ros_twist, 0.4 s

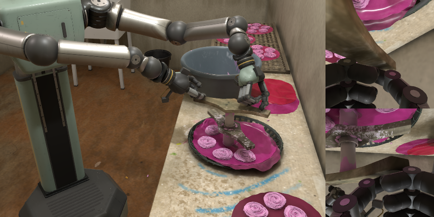R 557 404 194, 31 76 -57, -93 37 0, 0, tips 0 3 143, 23 11 109, 0 12 109, -23 11 109. L 754 506 200, 63 -6 -78, 16 99 5, 0, tips 0 -4 142, 23 -11 108, 0 -11 108, -23 -11 108. Camera 1435 -361 798, -72 48 -49, 56 82 -2

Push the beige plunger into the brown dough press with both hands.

right_twist: {linear: {x: -0.003, y: -0.005, z: -0.015}, angular: {x: 0.00, y: 0.00, z: 0.00}}
right_gripper: {position: 0.000}
right_thumb: {thumb_x: 0.000, thumb_y: -0.005, thumb_z: 0.003}
right_index: {index_x: 0.000, index_y: 0.000, index_z: 0.000}
right_middle: {middle_x: 0.000, middle_y: 0.000, middle_z: 0.000}
right_ring: {ring_x: 0.000, ring_y: 0.000, ring_z: 0.000}
left_twist: {linear: {x: -0.005, y: -0.002, z: -0.018}, angular: {x: 0.00, y: 0.00, z: 0.00}}
left_gripper: {position: 0.000}
left_thumb: {thumb_x: 0.000, thumb_y: 0.004, thumb_z: 0.005}
left_index: {index_x: 0.000, index_y: 0.000, index_z: 0.000}
left_middle: {middle_x: 0.000, middle_y: 0.000, middle_z: 0.000}
left_ring: {ring_x: 0.000, ring_y: 0.000, ring_z: 0.000}
